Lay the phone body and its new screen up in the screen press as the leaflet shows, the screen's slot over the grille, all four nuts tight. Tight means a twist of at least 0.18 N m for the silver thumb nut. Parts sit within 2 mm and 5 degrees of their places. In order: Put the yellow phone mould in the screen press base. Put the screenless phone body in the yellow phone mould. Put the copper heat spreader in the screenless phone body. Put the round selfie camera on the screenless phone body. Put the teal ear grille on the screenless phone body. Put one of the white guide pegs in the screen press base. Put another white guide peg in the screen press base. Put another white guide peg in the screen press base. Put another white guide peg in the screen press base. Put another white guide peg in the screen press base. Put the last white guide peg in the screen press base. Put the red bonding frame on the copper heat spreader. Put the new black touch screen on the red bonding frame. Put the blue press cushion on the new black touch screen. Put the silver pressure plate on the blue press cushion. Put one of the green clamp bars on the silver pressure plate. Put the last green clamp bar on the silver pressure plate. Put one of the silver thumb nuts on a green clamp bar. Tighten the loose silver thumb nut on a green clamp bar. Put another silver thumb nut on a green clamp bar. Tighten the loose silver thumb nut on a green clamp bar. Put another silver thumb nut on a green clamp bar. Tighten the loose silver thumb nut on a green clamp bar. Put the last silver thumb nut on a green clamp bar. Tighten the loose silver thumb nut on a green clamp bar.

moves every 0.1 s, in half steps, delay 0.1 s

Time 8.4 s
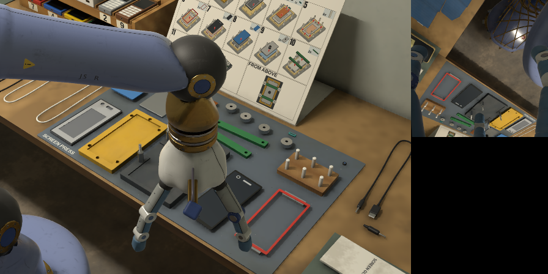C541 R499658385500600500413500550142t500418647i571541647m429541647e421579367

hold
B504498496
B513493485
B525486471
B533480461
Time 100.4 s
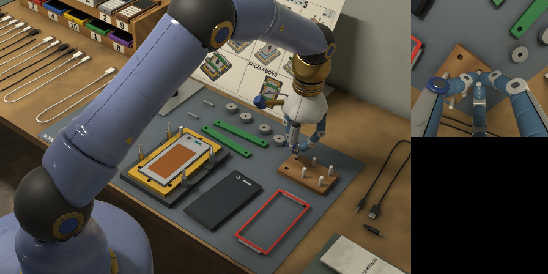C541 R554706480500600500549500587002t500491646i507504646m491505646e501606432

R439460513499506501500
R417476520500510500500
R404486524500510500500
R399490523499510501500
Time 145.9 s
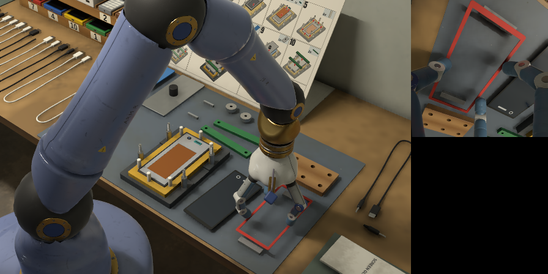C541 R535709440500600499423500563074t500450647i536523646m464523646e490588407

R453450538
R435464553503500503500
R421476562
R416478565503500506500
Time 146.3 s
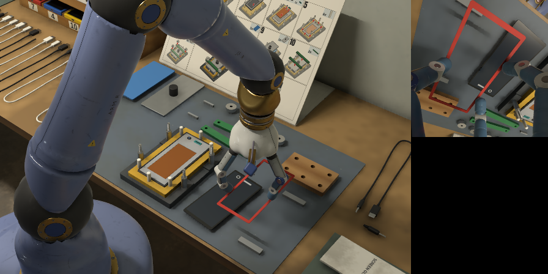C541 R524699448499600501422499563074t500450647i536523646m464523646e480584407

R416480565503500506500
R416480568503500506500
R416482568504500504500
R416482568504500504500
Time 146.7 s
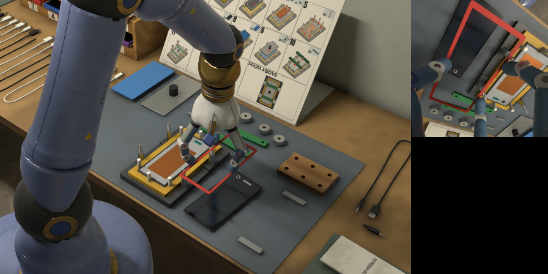C541 R506695463497600502422496563074t500450647i536523646m464523646e472581409

R421488562504500504500
R429498556503500506500
R445520543
R465536530
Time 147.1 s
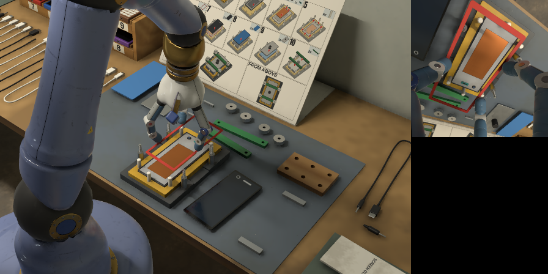C541 R491694475494600504423493563074t500450647i536523646m464523646e469581413

R482538516
R493530504
R499516499
hold
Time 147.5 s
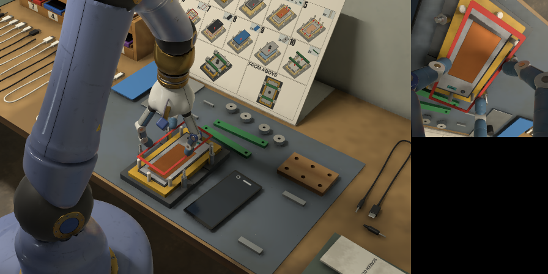C541 R487701478494600504423493563074t500450647i536523646m464523646e472583418

hold
R500500500501500501500
hold
hold
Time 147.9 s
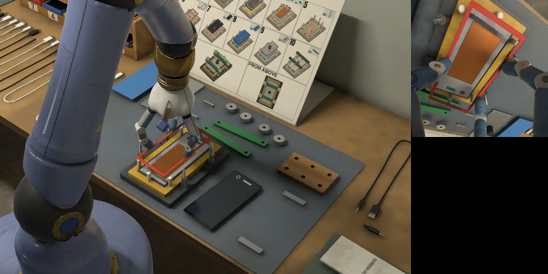C541 R487701478493600505423492563074t500450647i536523646m464523646e473584418

R500506500499498499500
R500512500
R501514501499498499500
R500514500
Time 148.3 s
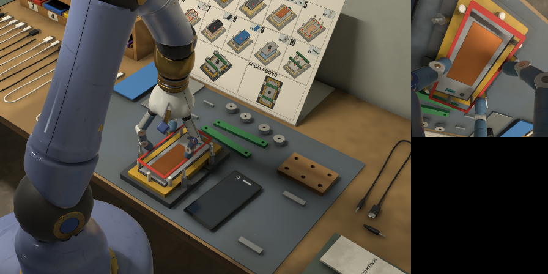C541 R487703478494600504422492562074t500450647i536523646m464523646e474584419

R500514500
R500514500
R500514500499500499500
R500514500499500496500
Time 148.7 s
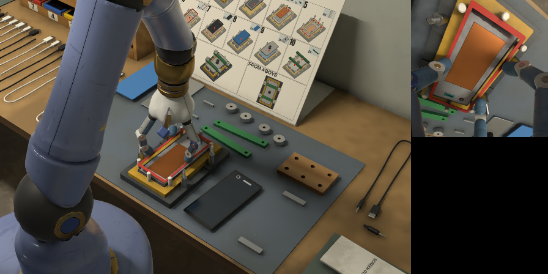C541 R487706478494600504422493562074t500450647i536523646m464523646e475585421

R500510500
hold
R500500500
hold
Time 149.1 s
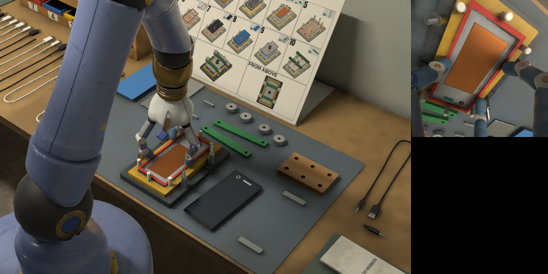C541 R487708478496600503422495562074t500450647i536523646m464523646e475586422

Rm501497500
Rt500504499i501499500m499499500
R501500499t500500499i506502501m494502501
Rt500498500i510503501m490503501
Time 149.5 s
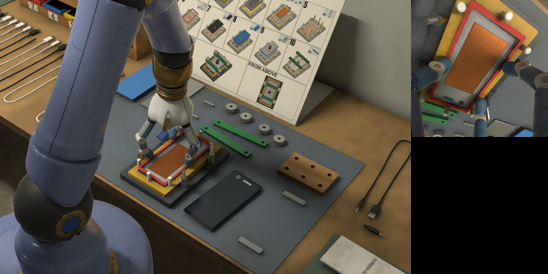C541 R487708478496600503422495562075t500450646i536523646m464523646e475586422

R503500497t500497500i510503500m490503500
Ri505502500m495502500
R501500499t500499500
hold
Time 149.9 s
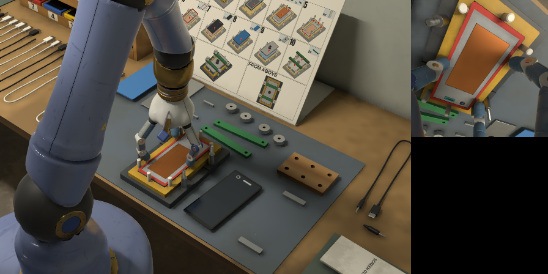C541 R488708478496600503422495562090t500447646i546526647m454526647e476586422

R501498499
R500490500
R500480500
R500472500
R500468500
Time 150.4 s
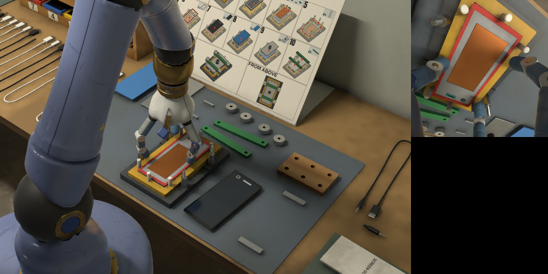C541 R488705478496600503422495562090t500447646i546526647m454526647e475585421

R500472500499500501500
R500480500
R500490500
hold
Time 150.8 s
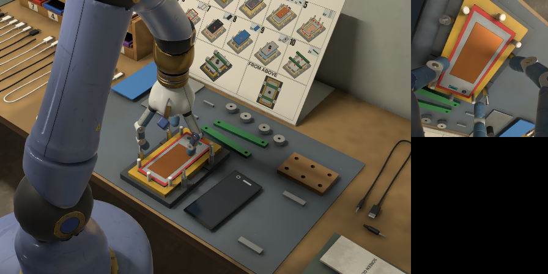C541 R488700478495600503422495562090t500447646i546526647m454526647e472583418

hold
hold
R502484496500506500500m499501500
R508470488500514500500
R521470467497538500500t500499500
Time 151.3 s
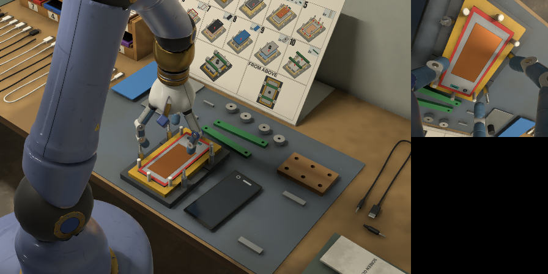C541 R488698477496600503424495564090t500447646i546526647m454526647e471583417

R534478446494564500500
R548488428494586500500
R552496418496598498500
R555500413494604497500
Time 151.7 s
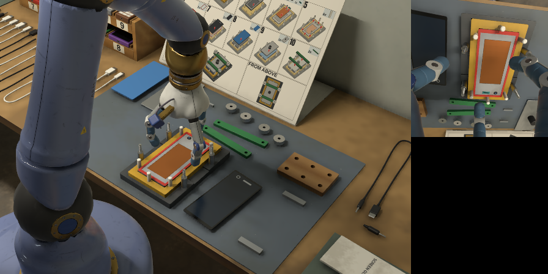C541 R496694465497600502464497593091t500446646i546526647m454527647e465580411

R555504416494602497500
R551520422496592498500
R542538434496578498500
R528552457496550498500
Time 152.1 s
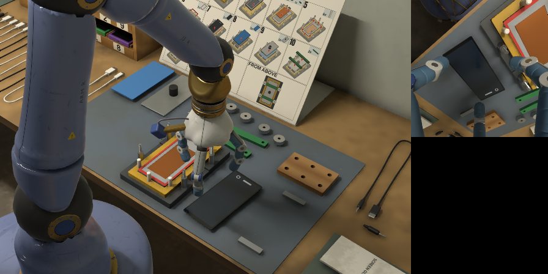C541 R507697448499600501533499594091t500446646i546526647m453527647e463579406

R513558479499526499500
R504550493499510499500
R500534497
R499516499
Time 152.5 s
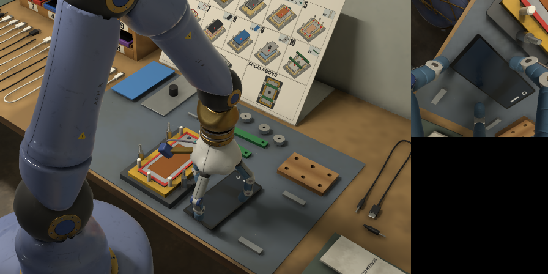C541 R509707444500600500550500587091t500446646i546526647m453527647e471581410

hold
hold
hold
R501512501
R501522501
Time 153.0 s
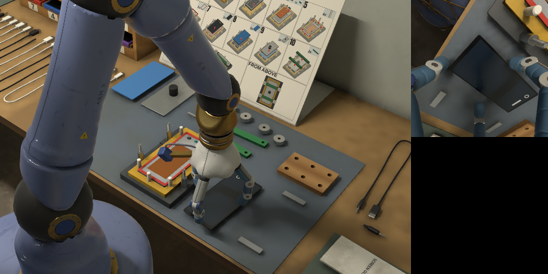C541 R509709443500600500550500587091t500446646i546526647m453527647e472582410

R501524501
R500520500
hold
R500504500
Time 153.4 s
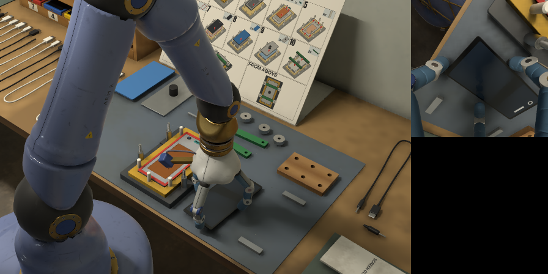C541 R509714444500600500550500587091t500446646i546526647m453527647e476583413

hold
hold
Rt500503501i498499500m502499500
Rt500509501i493496500m507496500
Rt500512500i490494500m510494500
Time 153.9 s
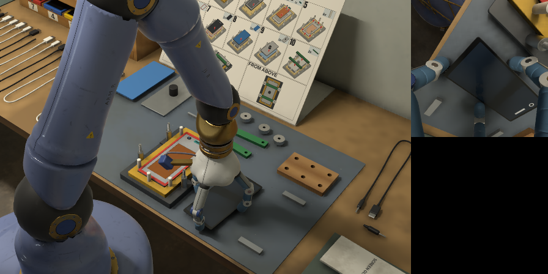C541 R509714444500600500550500587090t500447647i546526647m454527647e476584413

Rt500511500i490494500m501499500
Rt500501499i497498499m503499499
Rt500506498i490495498m511495498
Rt500506498i488494497m513493498
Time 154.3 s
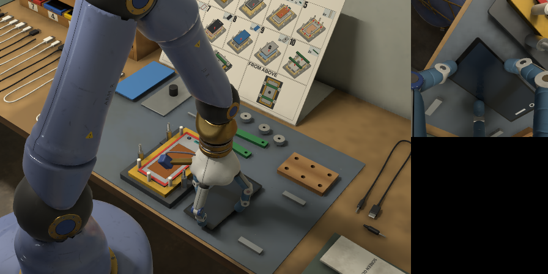C541 R509714444500600500550500587076t500457647i540522647m457524647e476583413

Ri489495498
Rm511495499
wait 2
R500498500
R500492500
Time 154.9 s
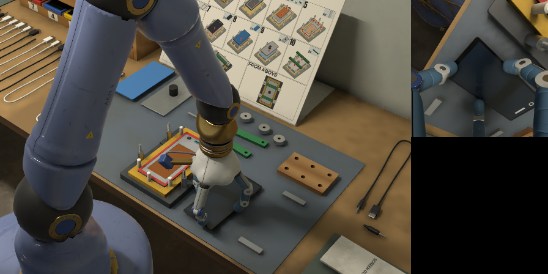C541 R509714444500600500550500587072t500458646i539521646m460522646e476583413

R500486500
R500478500
R500460500
R499442501
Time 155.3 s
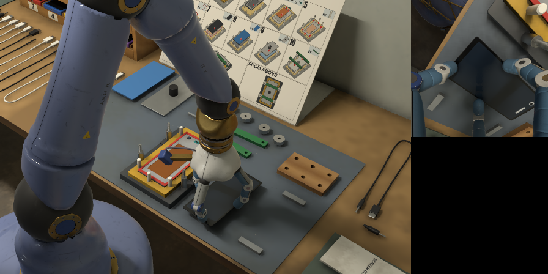C541 R509710444500600500550500587072t500458646i539521646m460522647e474582412

R487434512500498500500
R474436527500496500500
R455450545500496500500
R441464560500494500500
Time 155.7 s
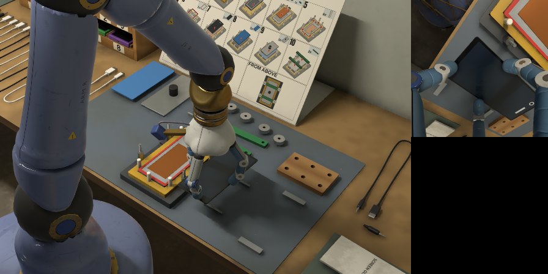C541 R507698446501600500548500587072t500458646i539521646m460522647e463579407

R434472567501494501500
R433478568501494501500
R439494560501494501500
R450512552
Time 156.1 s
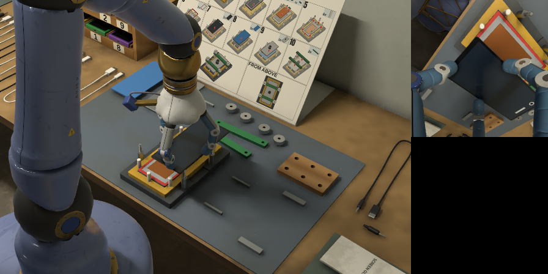C541 R492691461501600500544499590072t500458646i539521646m460522647e458578407

R466532534500498503500
R481544521501498501500
R491542508501498501500
R497530503
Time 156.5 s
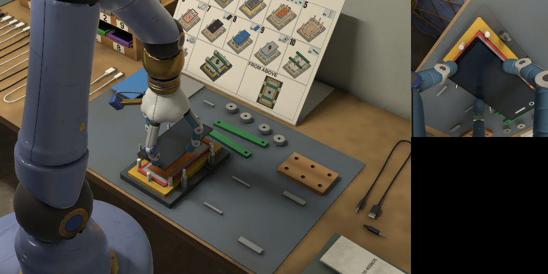C541 R486699468500600500543500590072t500458646i539521646m460522647e462580413

hold
R500504500
hold
hold
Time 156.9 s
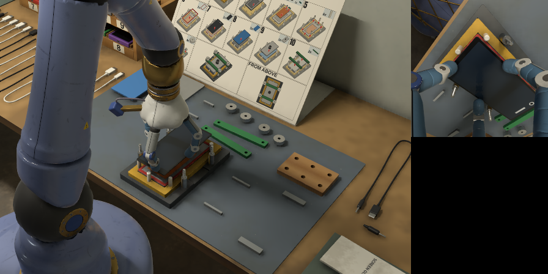C541 R486701468500600500543500590072t500458646i539521646m460522647e464581415

R500506500499502501500
R500514500499504501500e518506508
R500516500
R500512500
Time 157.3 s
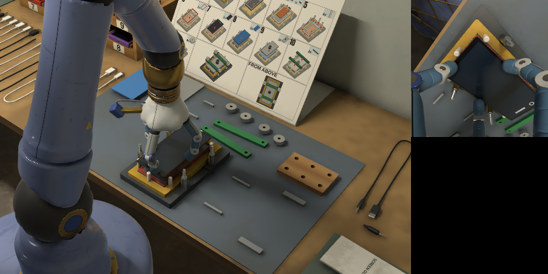C541 R486704468499600499544501590072t500458646i539521646m460522647e466581416

R500512500
R500516500
R501516499
R500514500
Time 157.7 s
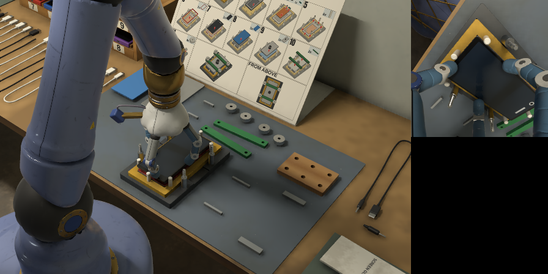C541 R486707468499600499544501590072t500458646i539521646m460522647e468582418

R500508500
hold
hold
hold
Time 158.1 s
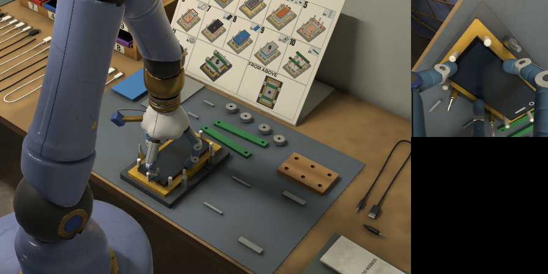C541 R486708468499600499544501590072t500458646i539521646m460522647e469583419

Rt500504500i491496499m510496499
Rt500499500i496499500m505499499
Rt500494501i502503501m499502500
Rt500491500i505505500m496504500
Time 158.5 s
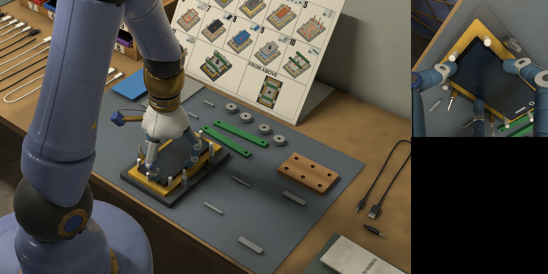C541 R486708468500600500544501590072t500457646i539521647m460521647e469583419

Rt500493500i505505500m495504500
hold
Rm499501500
hold
R500496500
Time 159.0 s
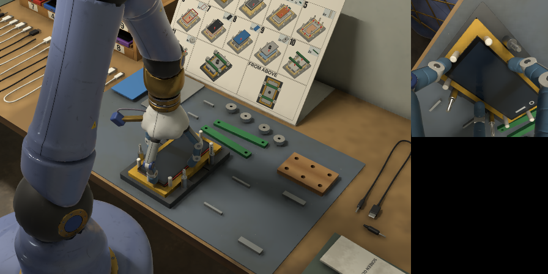C541 R486708468500600500544501590086t500449646i544526647m456525647e469583419

R500486500
R500476500
R500470500
R500470500
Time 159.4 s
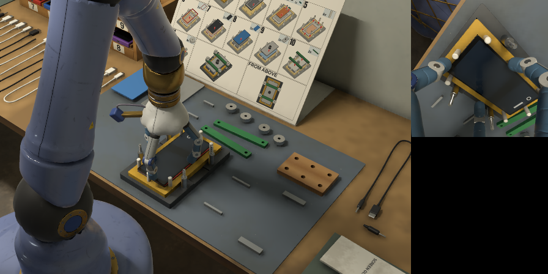C541 R486705468500600500544500590086t500449646i544526647m456525647e467582417

R501476499
R501484499
R500492500
hold
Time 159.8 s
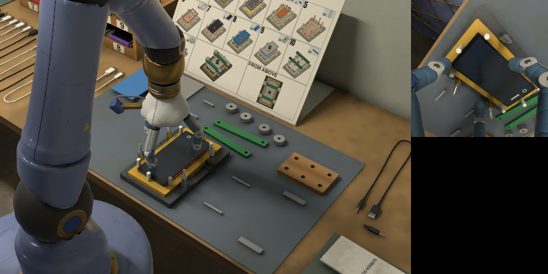C541 R486700468500600500544500590086t500449646i544526647m456525647e464580414

hold
R498486504t500498500i502501500m498501500
R497472511t500497500
R492468532m498501500
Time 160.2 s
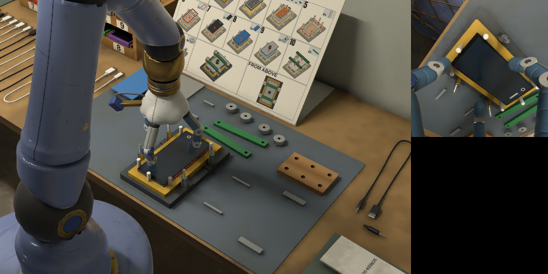C541 R485699468499600500544501590087t500449646i545526647m456526647e464580414

R484474556
R476486583
R470500597
R470506605
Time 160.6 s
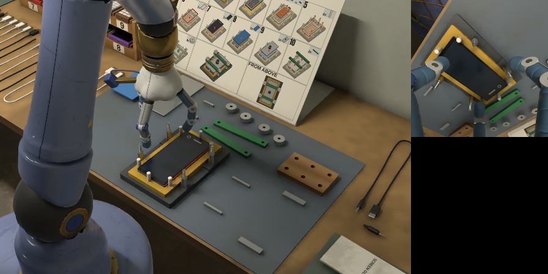C541 R482694482500600499544501590090t500447646i546527647m454526647e465581418

R470506605
R470506605501498499500
R468508606
R468508606503498500500
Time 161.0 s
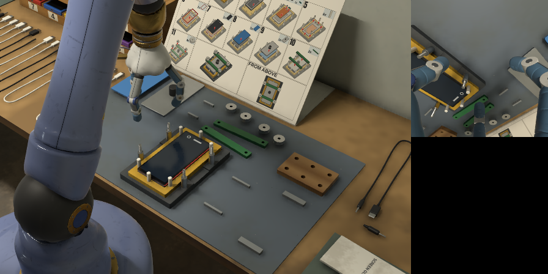C541 R476695504500600498543501590090t500447646i546527647m454526647e470589433

R470506605
R470506605
R470508605
R471516601
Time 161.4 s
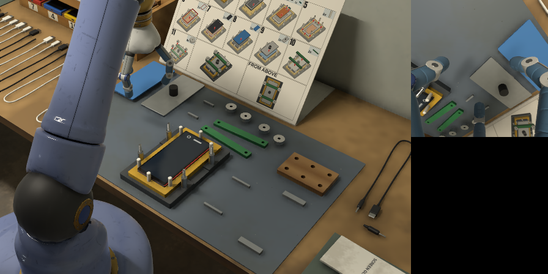C541 R469697526500600499543501590090t500447646i546527647m454526647e470600450

R474526590503498497500
R482540566
R490550542
R496544520503500500500
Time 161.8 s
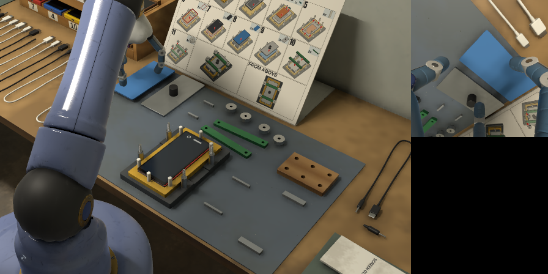C541 R464703543501600499542501591090t500447646i546527647m454526647e466615464

R498532507
R500516503
R500506500
hold
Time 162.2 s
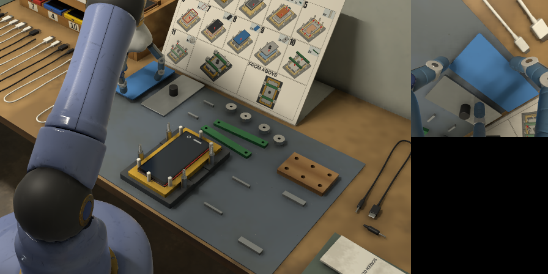C541 R464709544501600499542500591090t500447646i546527647m454526647e466620468

hold
R500510500
R499522501
R499526501
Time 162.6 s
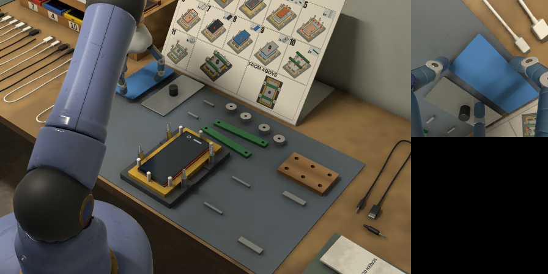C541 R464710544501600500542500591090t500447646i546527647m454526647e466620468

R500520500
R500510500
hold
hold
